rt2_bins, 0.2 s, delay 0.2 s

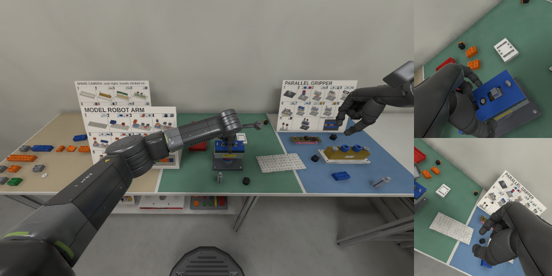R 371 -367 1214, 0 0 -100, 100 -1 0, 10, tips 15 29 125, 15 64 126, 6 43 74, -10 40 66, -21 39 59. L 527 -105 964, -10 -7 -99, -99 3 10, 43, tips 14 -7 120, 15 -86 121, 6 -44 67, -10 -42 58, -22 -41 52. Base. Head 0 45. Camera 74 -3 1468, 71 0 -71, 0 -100 0

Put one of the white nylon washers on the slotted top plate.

0 128 128 128 128 128 128 230 128 128 128 128 128 128 128 128 128 128 128 128 128 128 128 127 130 142 128 128 128 138 128 128 128 128 128 128 128 128 128 128 128 128 127 128 131 128 128 128 128 128
